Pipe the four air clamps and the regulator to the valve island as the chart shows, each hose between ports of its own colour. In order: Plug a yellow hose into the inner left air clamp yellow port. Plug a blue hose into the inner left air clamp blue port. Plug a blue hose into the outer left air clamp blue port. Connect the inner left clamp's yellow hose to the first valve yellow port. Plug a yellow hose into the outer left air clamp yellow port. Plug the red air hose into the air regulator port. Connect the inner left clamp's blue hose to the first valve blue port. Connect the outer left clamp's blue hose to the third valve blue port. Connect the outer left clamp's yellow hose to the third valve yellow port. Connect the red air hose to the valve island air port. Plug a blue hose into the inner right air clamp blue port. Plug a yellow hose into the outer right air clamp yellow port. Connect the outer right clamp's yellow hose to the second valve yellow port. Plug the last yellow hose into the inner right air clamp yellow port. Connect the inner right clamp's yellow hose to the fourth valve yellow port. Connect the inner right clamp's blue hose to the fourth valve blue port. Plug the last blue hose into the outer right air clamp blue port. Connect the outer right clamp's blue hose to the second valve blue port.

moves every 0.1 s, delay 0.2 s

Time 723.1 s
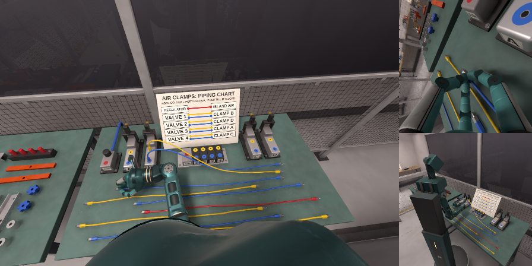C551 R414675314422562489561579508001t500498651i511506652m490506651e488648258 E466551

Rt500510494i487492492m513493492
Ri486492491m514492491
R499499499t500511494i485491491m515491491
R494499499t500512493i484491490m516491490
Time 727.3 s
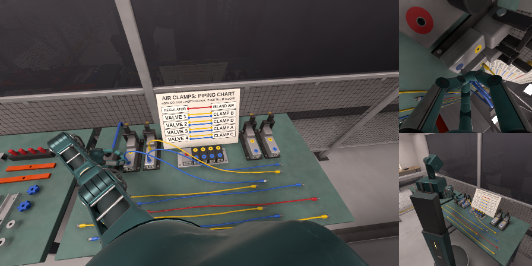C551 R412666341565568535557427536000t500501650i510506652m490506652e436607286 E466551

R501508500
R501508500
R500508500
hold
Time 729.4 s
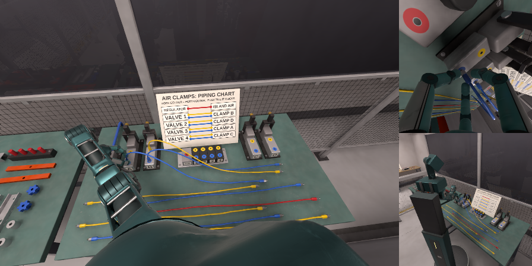C551 R414667342546585525574448542024t500480652i518510653m482510653e446617289 E466551

R503499501497501506500
R501499500
hold
R500500500500500500500
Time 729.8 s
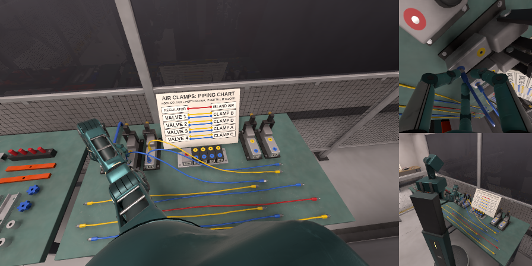C551 R415666343537591520580458543024t500480652i518510653m482510653e450619290 E466551

hold
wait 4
Rt500504500i495497500m505497500
R501500499
Rt500504500
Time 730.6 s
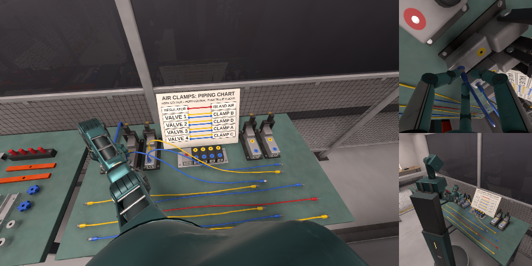C551 R415666343537591520580458543023t500481652i517510653m483510653e450619290 E466551

R501500500t500504500i495497500m505497500
Rt500504500i495497500m505497500
Rt500504500i495497500m505497500
R500502500t500505498i492496496m508495496
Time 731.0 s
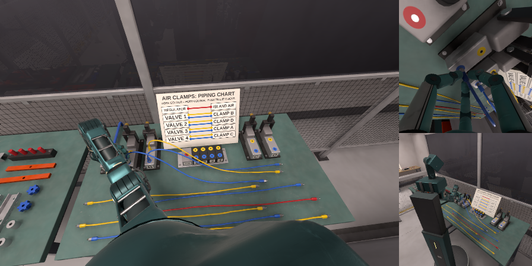C551 R415666343537591520580458543011t500486653i512507653m488507653e450619290 E466551

R499505501t500517490i477487483m523487483
R500509501t500528481i466480468m535480468
R500512501t500530478i463479463m538478463
R501514501t500528480i464479465m537479465
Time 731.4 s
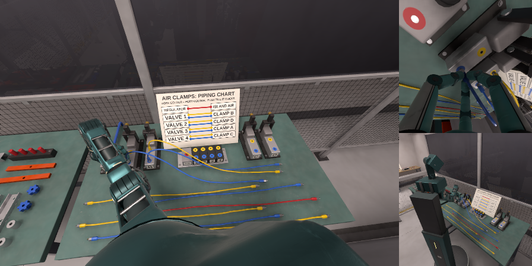C551 R415667343537591520580458543006t500489651i510506652m490506652e450619291 E466551

R502515501
R503514501
hold
hold
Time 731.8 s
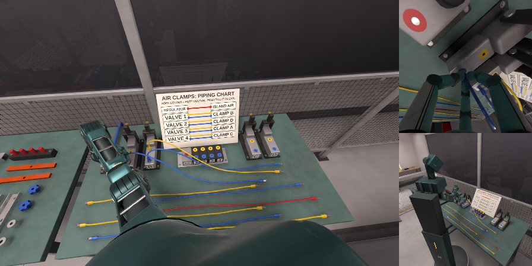C551 R414668344537591521580458543005t500490650i509505652m490506652e450619291 E466551

R502509501
R502507501
R502504501
R502502501
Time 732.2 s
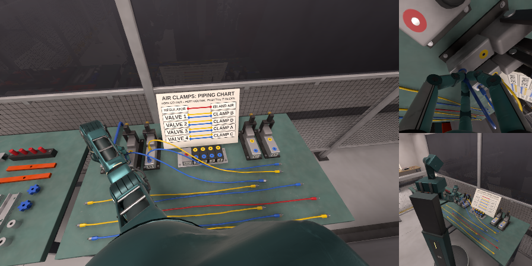C551 R414668344537591521580458543005t500490650i509505652m490506652e450619291 E466551

R501500501
R501499501
R501498501
hold
hold
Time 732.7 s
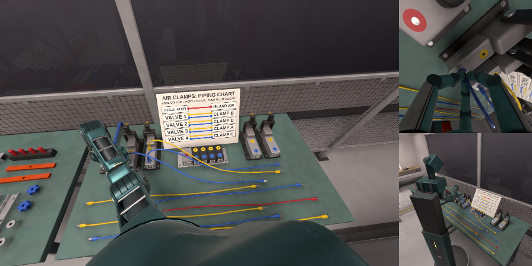C551 R415668343537591520580458543005t500489650i509505652m490506652e450619290 E466551

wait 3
R501499501t500515492i479488486m521488486
Rt500499500i499500500m501500500
R501496500i501500500m499500500
R500493500t500499500i501501500m499501500
R498486499501500501500t500499499i501501499m499501499
R496480498501500502500t500499499i501501499m499501499
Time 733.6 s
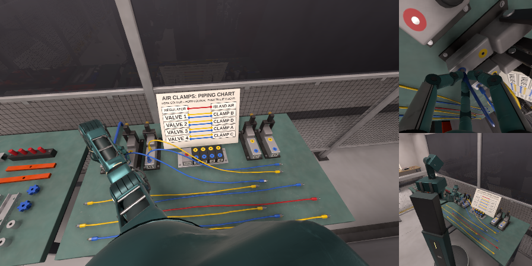C551 R415667343537591520580458543011t500486651i511507653m488507653e450619290 E466551

R494474495503501504500t500494500i506504500m494504500
R490469494505502506500t500494501i506504500m494504499
R487466491506503508500m494503500
R485463490506503510500t500498501m498501500
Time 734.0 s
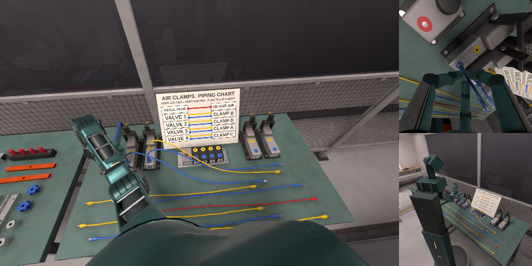C551 R412656342532592524583461540020t500482651i515509652m484509652e449619289 E466551

R483462489507503512500t500499501
R483464490507503512500t500499501
R487473492505503510500
R491483495504502507500
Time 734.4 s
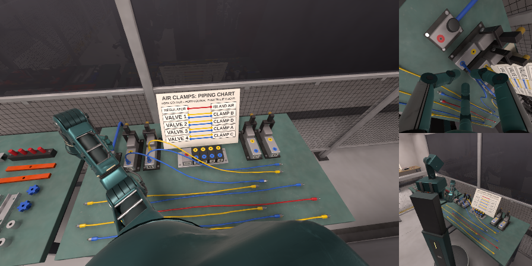C551 R404640337517593532590472533025t500479652i518510652m482511652e448620286 E466551

R495492498
hold
R500500500
hold
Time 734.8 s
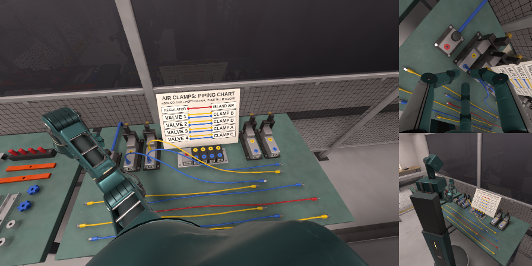C551 R402635336512593535592476530025t500479653i518510652m482510652e447620286 E466551

R501500501
R505501505502499499500
R510502511504499497500
R518504519507498494500
R526505528510497491500
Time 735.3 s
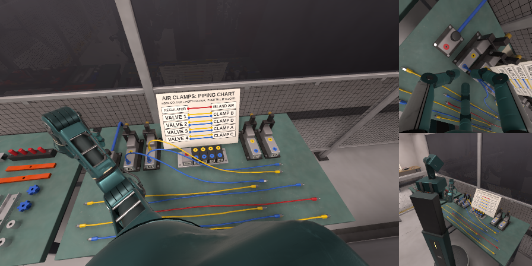C551 R403635338513592537592475531025t500479653i518510652m482510652e448620286 E466551

R534506535513495488500
R540506538514494486500
R543505539513494485500
R544504538512494485500
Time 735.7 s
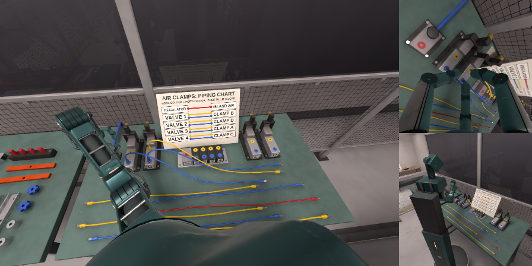C551 R416638351523582552585457530025t500479652i518510652m482510652e453623287 E466551

R546503536511493484500
R548502534509492483500
R549501531507491482500
R551502529506490482500
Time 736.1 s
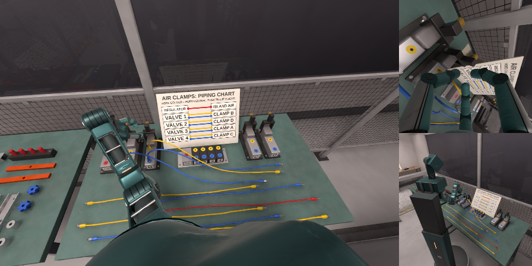C551 R436639367534565568569434529025t500479652i518510652m482510652e461627289 E466551

R553502526504490481500
R554501523502490480500
R555502519500489479500
R557503515497488479500
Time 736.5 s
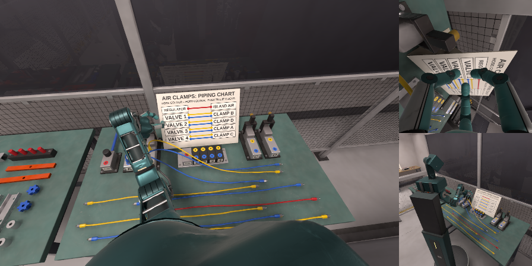C551 R459639379540550577544416532025t500479652i518510652m482510652e470630290 E466551

R558504511494488478500
R558505507493488477500
R558507503490487477500
R557508499487487477500
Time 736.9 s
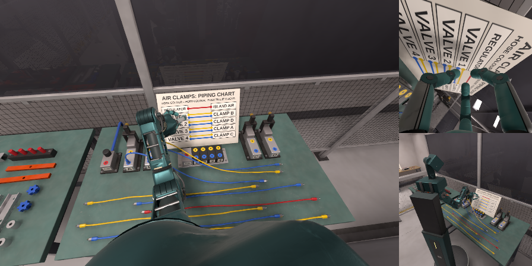C551 R484640386540542582508410542025t500479652i518510652m482510652e480633290 E466551

R555508495485487477500
R555510491482487478500
R553511488480488479500
R551511486478488479500
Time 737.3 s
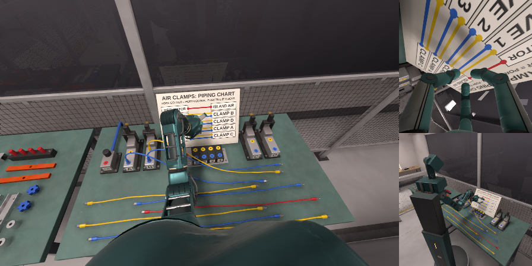C551 R511644384537547580465427559025t500479652i518510652m482510652e489634289 E466551

R549511483476489480500
R548512481475490481500
R546512480474490481500
R545512478473490481500
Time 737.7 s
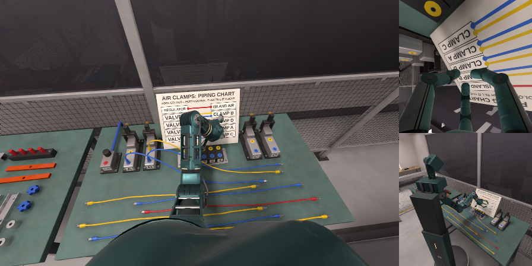C551 R531649377540560570440459569025t500479652i518510652m482510652e496635289 E466551

R544513476473491482500
R543514475473491482500
R542515474473491482500
R540516473473491483500
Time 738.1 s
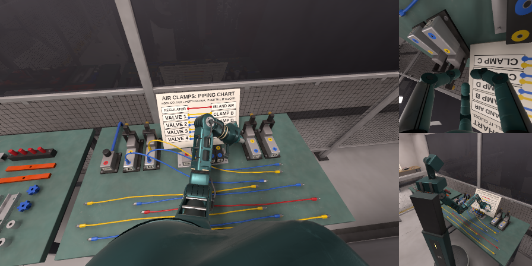C551 R551655367549572549425505566025t500479652i518510652m482510652e501635288 E466551

R539518472473491483500
R538520472473490483500
R537522472473490483500
R536524472473490484500
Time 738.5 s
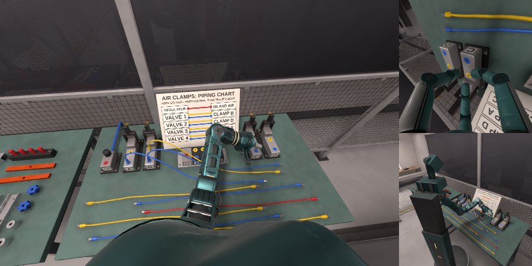C551 R569662354562574526424548543025t500479653i518510652m482510652e504638282 E466551

R532523475476491486500
R526521479480492488500
R518515485485494491500
R511510490490497495500
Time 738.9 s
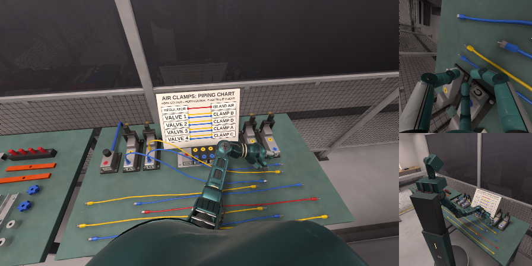C551 R584672342575566509433574509025t500479653i518510652m482510652e507641276 E466551

R505504495496498498500
R502501498
hold
hold
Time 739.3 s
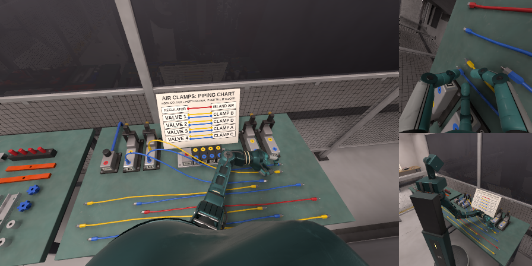C551 R588676338578562504438579496025t500479653i518510652m482510652e508642275 E466551

hold
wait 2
R505502499500501499500
R510504497
R516507496500501500500
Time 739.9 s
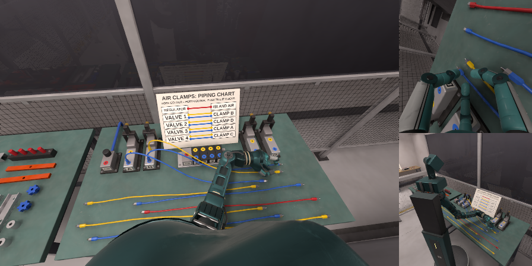C551 R589676338579561504439579497025t500479653i518510652m482510652e508641275 E466551

R520509495500501500500
R517510495500501500500
R510510497
R504510499
